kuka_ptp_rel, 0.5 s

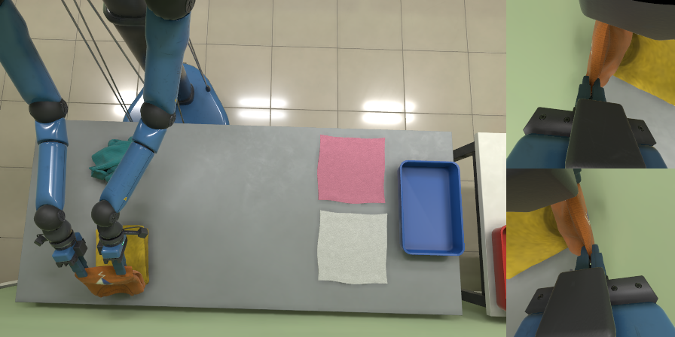R joints -8 24 73 8 -50 -90, 733 -102 204, 71 21 -67, 69 0 73, 7. L joints -24 28 66 -25 -53 -53, 722 16 202, 74 4 -68, -67 -8 -74, 7. Torso joints 787. Base. Camera 603 416 1452, -17 0 -99, -4 100 1

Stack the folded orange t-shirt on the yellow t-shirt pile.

R: PTP_REL {A1 0.01, A2 -2.03, A3 2.84, A4 -0.03, A5 -0.40, A6 0.02}
R: GRIP(5.0)
L: PTP_REL {A1 -0.51, A2 -1.65, A3 2.75, A4 -0.07, A5 -1.18, A6 0.01}
L: GRIP(4.3)
